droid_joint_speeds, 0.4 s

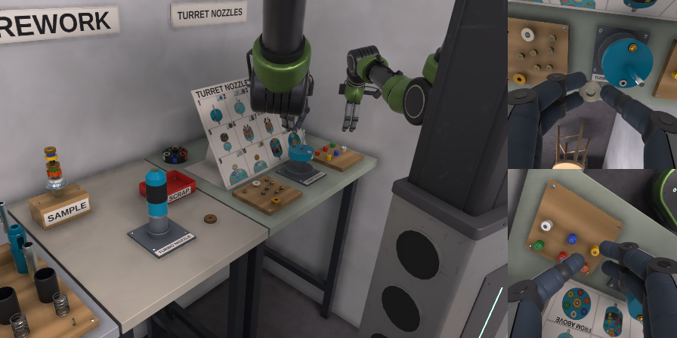R joints 20 5 92 -13 -60 -159, 531 -406 143, 0 0 -100, -79 61 0, 15, tips 0 -16 146, 12 15 146, -12 16 147. L joints -39 25 71 23 -63 142, 523 -181 177, 0 1 -100, 31 -95 -1, 14, tips 0 17 145, 12 -14 146, -12 -15 147. Torso joints 787. Base. Camera -340 521 602, 74 -49 -46, -52 -85 6

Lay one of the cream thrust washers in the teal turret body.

[-0.01, 0.00, 0.01, -0.01, 0.00, 0.01, 0.88, 0.000, 0.000, 0.000, 0.000, 0.000, 0.000, 0.000, 0.000, 0.000, -0.15, 0.25, -0.41, -0.26, 0.28, 0.44, 1.00, 0.000, 0.000, 0.000, 0.000, 0.000, 0.000, 0.000, 0.000, 0.000, 0.000, 0.000, 0.000, 0.000]
